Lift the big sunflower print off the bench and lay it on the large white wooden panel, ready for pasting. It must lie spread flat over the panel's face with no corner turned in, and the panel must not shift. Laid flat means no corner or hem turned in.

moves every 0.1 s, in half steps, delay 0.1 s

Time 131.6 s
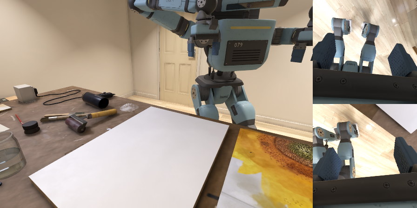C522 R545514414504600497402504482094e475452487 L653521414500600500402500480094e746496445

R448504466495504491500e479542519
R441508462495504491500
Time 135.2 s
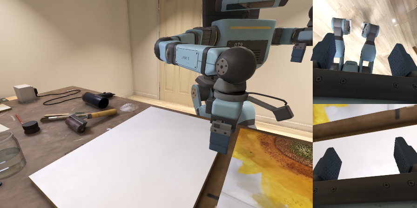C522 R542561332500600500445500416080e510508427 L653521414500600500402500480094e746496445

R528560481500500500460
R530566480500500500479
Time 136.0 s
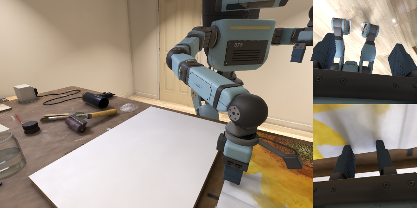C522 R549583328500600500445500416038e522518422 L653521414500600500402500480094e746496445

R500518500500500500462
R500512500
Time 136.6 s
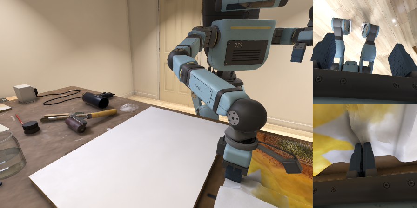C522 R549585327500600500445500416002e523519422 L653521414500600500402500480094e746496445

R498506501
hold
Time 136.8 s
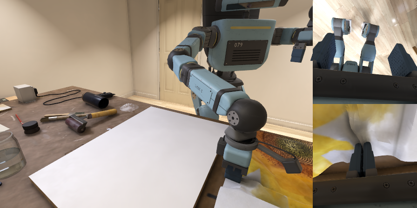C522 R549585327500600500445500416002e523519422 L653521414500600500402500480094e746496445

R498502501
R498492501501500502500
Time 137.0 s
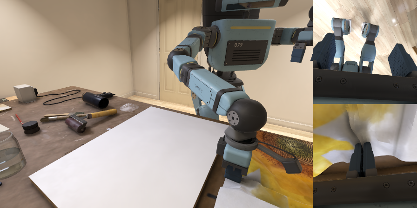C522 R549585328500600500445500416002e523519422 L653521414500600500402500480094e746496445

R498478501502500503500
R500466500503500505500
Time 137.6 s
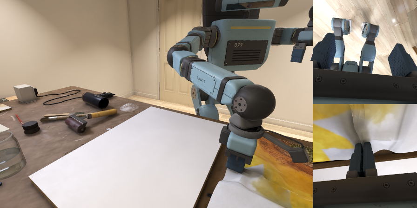C522 R549576328496600503445500416002e523515421 L653521414500600500402500480094e746496445

R500496500
hold
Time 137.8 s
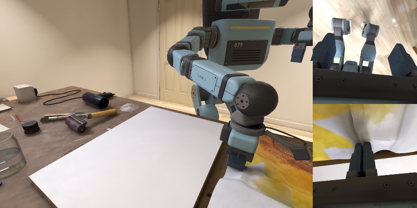C522 R549575328496600503445500416002e523514421 L653521414500600500402500480094e746496445

hold
R500480500502500503500
R500458500505500509500
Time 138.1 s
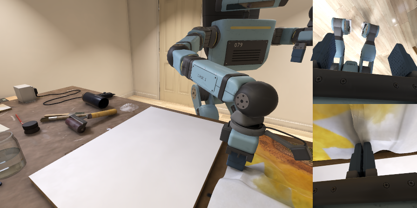C522 R549574327495600504445500416002e523514421 L653521414500600500402500480094e746496445

R500432500508500514500e514462485
R500412500513500518500e522448485
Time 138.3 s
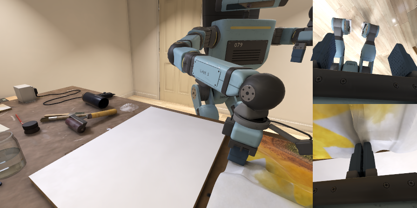C522 R549567327490599507445500416002e524510420 L653521414500600500402500480094e746496445

R500400500515500522500e532448479
R500398500515500522500e536446479
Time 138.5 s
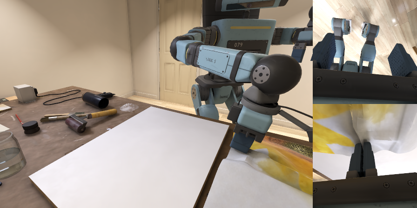C522 R549555328482598512445500416002e528504417 L653521414500600500402500480094e746496445

R498400501515500522500
R493406504515500522500
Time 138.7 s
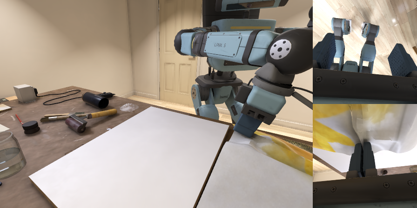C522 R548544328474595517445500416002e532498415 L653522414500600500402500480094e746496445

R481420511512500521500
R469436518511500519500
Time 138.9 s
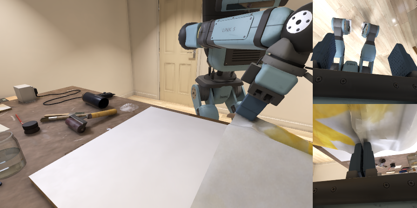C522 R547535329466592522445500416002e534494415 L653521414500600500402500480094e746496445

R452456525
R439472531504500502500
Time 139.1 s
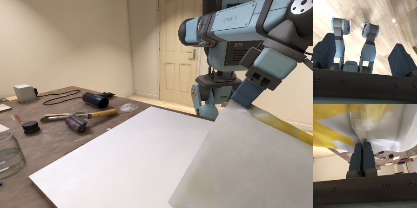C522 R542529331462589524445499416002e530491416 L653521414500600500402500480094e746496445

R424488540
R415500545e413496546
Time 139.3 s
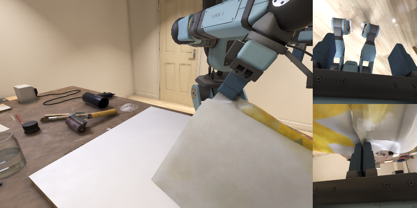C522 R534528336462589525445500416002e522491420 L653521414500600500402500480094e746496445

R411508547e415498549
R411510547500498500500e421500550
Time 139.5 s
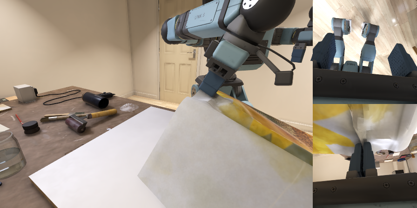C522 R524529341462589525445500416002e512490425 L653521414500600500402500480094e746496445

R412512548
R414518547
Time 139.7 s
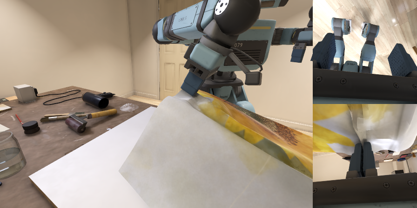C522 R514530346462589524446500416002e503491431 L653521414500600500402500480094e746496445

R417526548498500497500
R420534546496500493500
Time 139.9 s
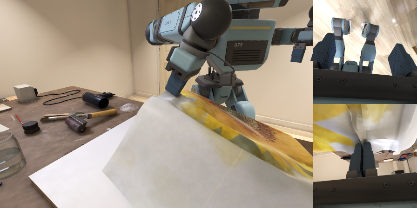C522 R505533351462590524446500416002e496492437 L653521414500600500402500480094e746496445

R425542546494500490500
R428548546493500488500
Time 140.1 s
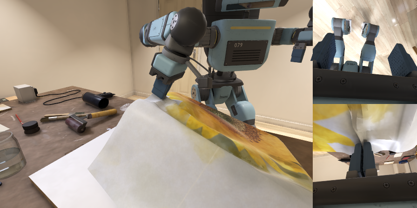C522 R496537356466591522446500416002e489494444 L653521414500600500402500480094e746496445

R428550546493500488500
R429554545493500488500
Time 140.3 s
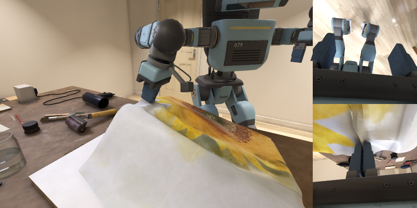C522 R488543362470593519446500416002e483496451 L653521414500600500402500480094e746496445

R429554545493500488500
R429554545494500490500
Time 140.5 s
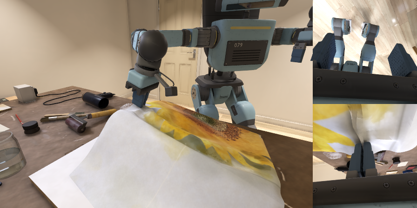C522 R480549367474595517446500416002e479498458 L653521414500600500402500480094e746496445

R429554545492500491500
R431554544491500489500
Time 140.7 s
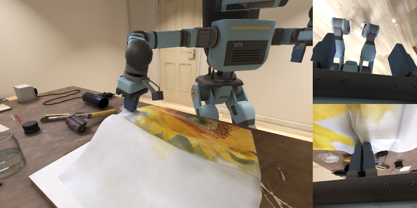C522 R472555372478597514446500416002e475499464 L653521414500600500402500480094e746496445

R433552543493500488500
R440552539494500490500
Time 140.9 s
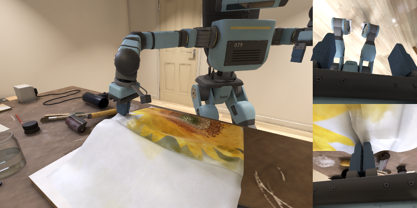C522 R465561377483598511446500416002e472499470 L653521414500600500402500480094e746496445

R453548530493502488500
R465546523489502485500
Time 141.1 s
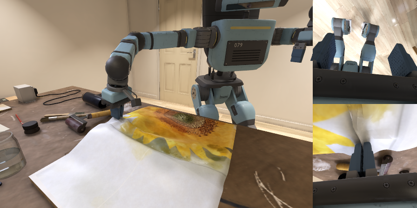C522 R459567380487599509446500416002e471499474 L653521414500600500402500480094e746496445

R473546518488500484500
R477546516489500485500
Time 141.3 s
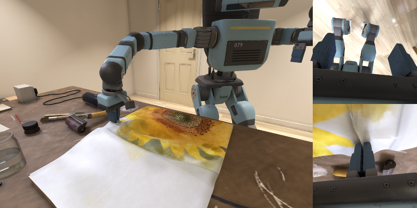C522 R456572382493600504446500416002e470500476 L653521414500600500402500480094e746496445

R483540510493500488500
R490530506495500491500
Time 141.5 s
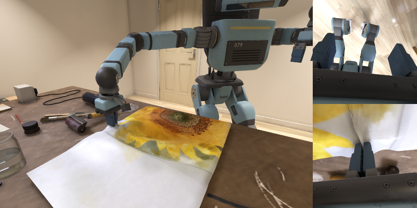C522 R454577383498600501446500416002e469500477 L653521414500600500402500480094e746496445

R497524502
R499520503
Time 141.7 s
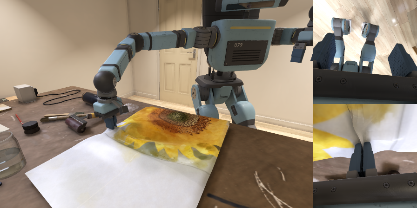C522 R453579384500600500446500416002e469501477 L653521414500600500402500480094e746496445

R500512500
R500506500500500500540
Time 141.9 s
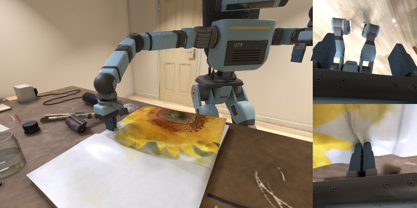C522 R453581384500600500446500416002e470501477 L653521414500600500402500480094e746496445

hold
R500504500
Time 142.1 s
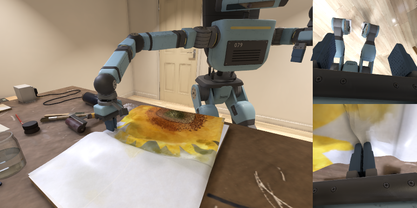C522 R453581384500600500446500416011e470501477 L653521414500600500402500480094e746496445

hold
hold
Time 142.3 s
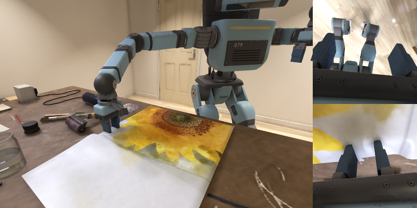C522 R453581384500600500446500416041e470501477 L653521414500600500402500480094e746496445

hold
hold
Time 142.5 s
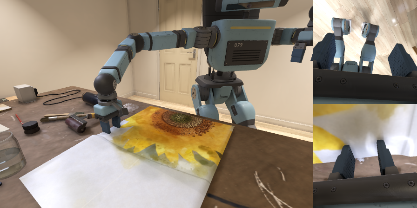C522 R453581384500600500446500416041e470501477 L653521414500600500402500480094e746496445

hold
R500486500
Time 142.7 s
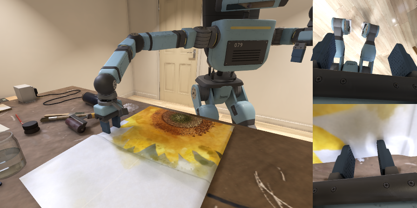C522 R453581384500600500446500416041e470501477 L653521414500600500402500480094e746496445

R500466500
R501444502
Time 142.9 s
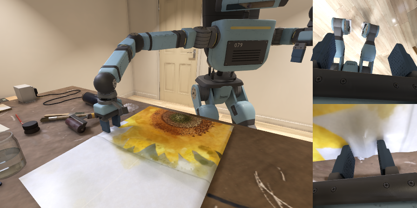C522 R453577384500600500446500416042e469500478 L653522414500600500402500480094e746496445

R507428508500500500516
R514420517
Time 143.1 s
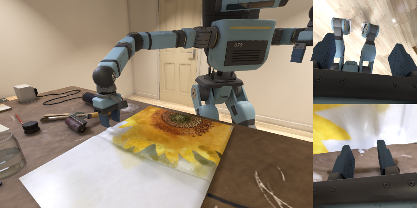C522 R454569385500600500446500416047e468498481 L653521414500600500402500480094e746496445

R522420526500500500527
R530418531
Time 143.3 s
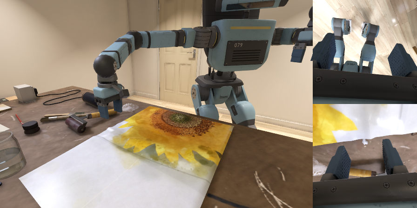C522 R456560387500600500446500416074e466496486 L653521414500600500402500480094e746496445

R532418535500500500514
R532422535
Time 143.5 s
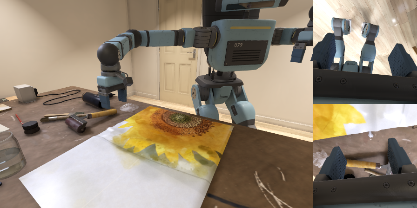C522 R459553390500600499446499416083e466495488 L653521414500600500402500480094e746496445

R527430531502498499506
R520446523
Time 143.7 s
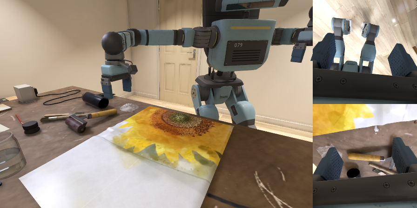C522 R462545394499600499446499416094e465493493 L653521414500600500402500480094e746496445

R513464515
R507482508e498506508 Le498500501
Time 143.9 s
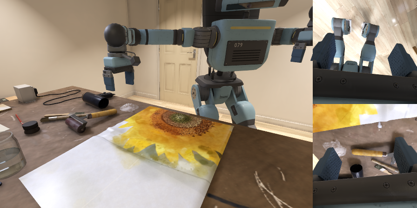C522 R464539397500600500446500416094e464492497 L653521414500600500402500480094e746496445

hold
hold
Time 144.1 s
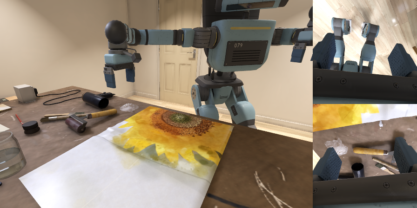C522 R465538397500600500446500416094e464493497 L653522414500600500402500480094e746496445

hold
hold
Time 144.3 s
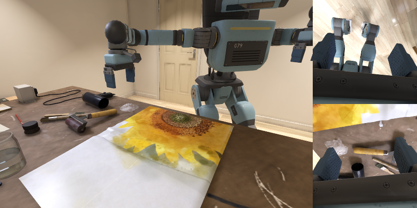C522 R465538397500600500446500416094e464493497 L653521414500600500402500480094e746496445

hold
hold
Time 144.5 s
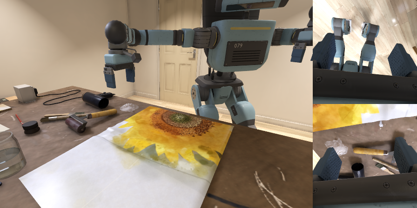C522 R465538397500600500446500416094e464493497 L653521414500600500402500480094e746496445

hold
hold
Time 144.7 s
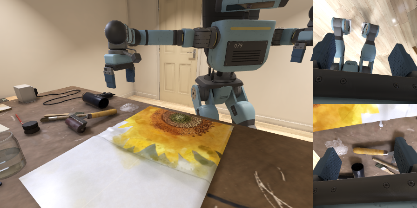C522 R465538397500600500446500416094e464493497 L653521414500600500402500480094e746496445

hold
hold
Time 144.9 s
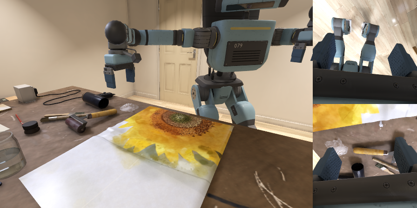C522 R465538397500600500446500416094e464493497 L653521414500600500402500480094e746496445

done
